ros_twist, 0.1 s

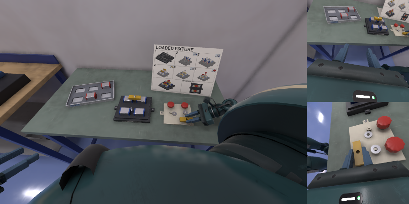R 309 -354 32, 40 69 -61, 87 -50 1, 25. L 359 278 201, 61 -56 -56, -67 -74 0, 54. Base. Head -26 50. Camera 99 -34 569, 58 -28 -76, -44 -90 0

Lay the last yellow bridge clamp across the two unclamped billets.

right_twist: {linear: {x: 0.015, y: 0.027, z: 0.100}, angular: {x: 0.00, y: 0.00, z: 0.00}}
right_gripper: {position: 0.013}
left_twist: {linear: {x: 0.000, y: 0.000, z: 0.000}, angular: {x: 0.00, y: 0.00, z: 0.00}}
left_gripper: {position: 0.054}
cmd_vel: {linear: {x: 0.000, y: 0.000}, angular: {z: 0.00}}
head: {pan: 0.00, tilt: 0.00}
